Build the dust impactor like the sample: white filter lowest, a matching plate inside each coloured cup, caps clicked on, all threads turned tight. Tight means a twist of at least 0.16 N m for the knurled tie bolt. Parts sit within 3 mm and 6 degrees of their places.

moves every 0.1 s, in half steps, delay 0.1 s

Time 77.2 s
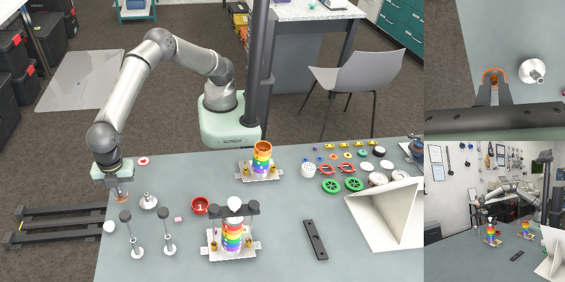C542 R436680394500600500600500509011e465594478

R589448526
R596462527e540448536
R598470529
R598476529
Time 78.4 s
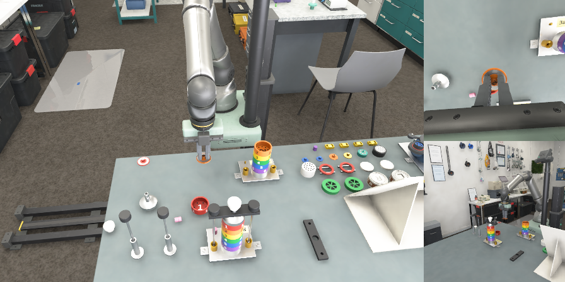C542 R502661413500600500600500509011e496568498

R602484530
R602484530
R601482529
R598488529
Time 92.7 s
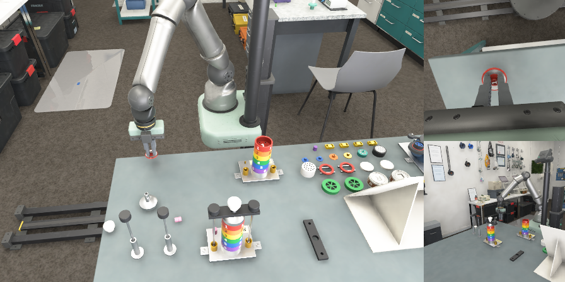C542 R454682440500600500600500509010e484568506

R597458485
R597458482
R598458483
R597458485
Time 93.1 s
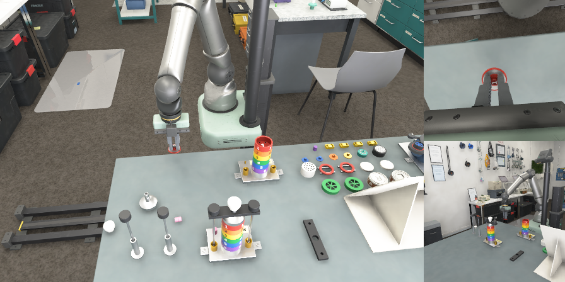C542 R476673436499600500600500509010e496564510

R597458485
R595458484
R597458485
R597458485
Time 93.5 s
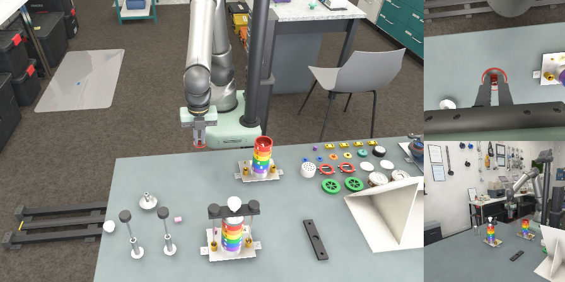C542 R498663433500600500600500509010e503562513

R597458482
R597458482
R598460483
R598462483
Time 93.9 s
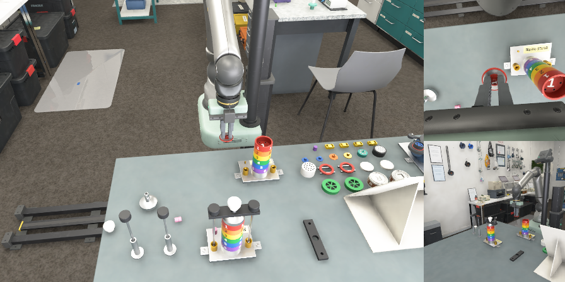C542 R520654429500600500600500509010e507562512

R594474485
R588490485
R570508488
R539526492
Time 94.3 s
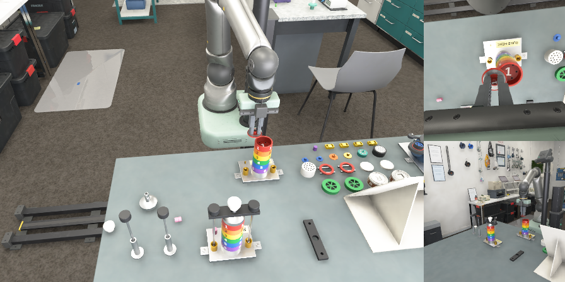C542 R540649426500600500600500509010e508564505

R515526498
R506514500
hold
hold
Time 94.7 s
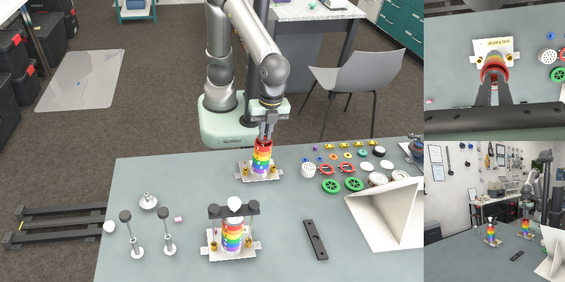C542 R544653425500600500600500509010e508565502

hold
R499516501
R500532500
R500536500
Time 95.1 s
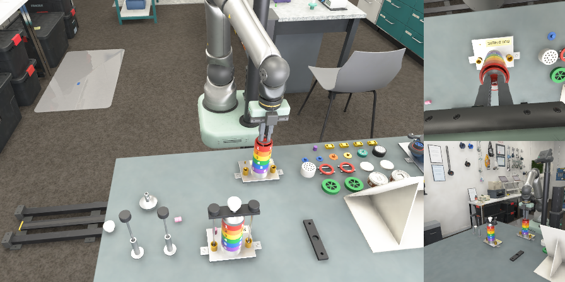C542 R544657425500600500600500509010e508565501

R500532500
R500520500
hold
hold
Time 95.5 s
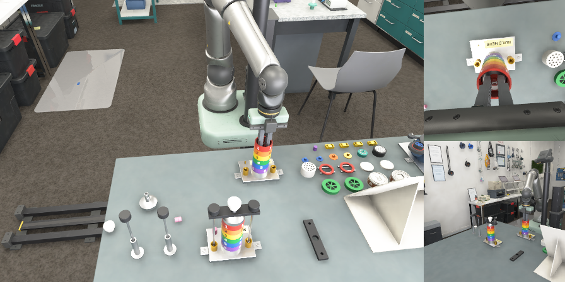C542 R544661425500600500600500509010e508566499

R500500500500500500507
hold
hold
hold
R500496500
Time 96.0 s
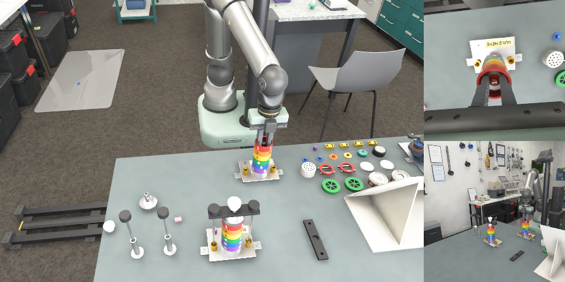C542 R544661425500600500600500509017e508566499

R500478500
R497458500
R486452495
R468462488500500500518
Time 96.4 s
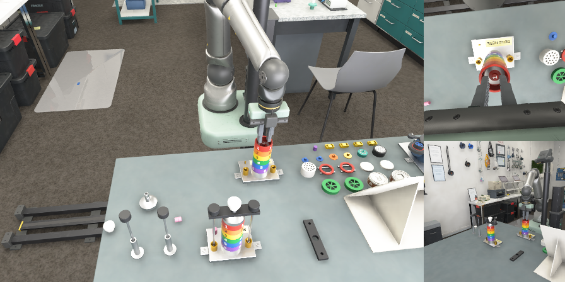C542 R543654425500600500600500509017e508565502

R441482479
R416500471
R405516468
R405524468
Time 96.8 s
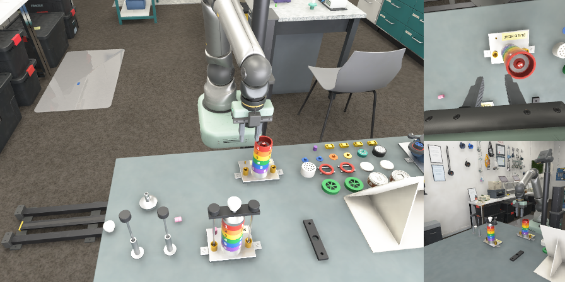C542 R526653419500600500600500509035e503565501

R403526467
R403526467
R403526467
R403526467
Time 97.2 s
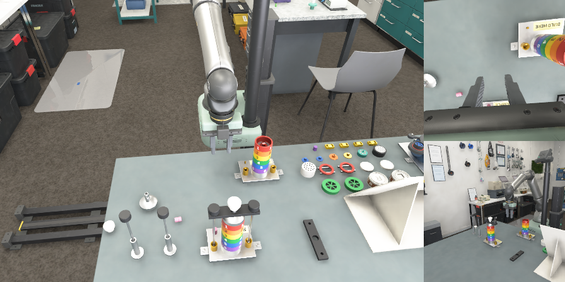C542 R504659411500600500600500509035e495569496

R403528467
R405528468
R406526467
R403526467
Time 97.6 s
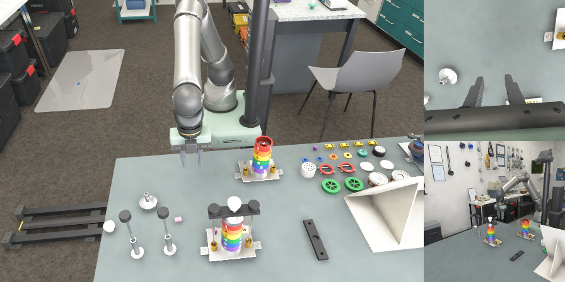C542 R482665404500600500600500509035e485575489

R403526467
R403528467
R410532468
R418536472
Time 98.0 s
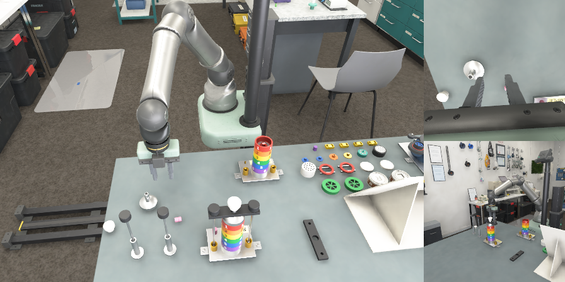C542 R461671397500600500600500509035e475584481

R442536480
R470534489
R488520495
R496506499
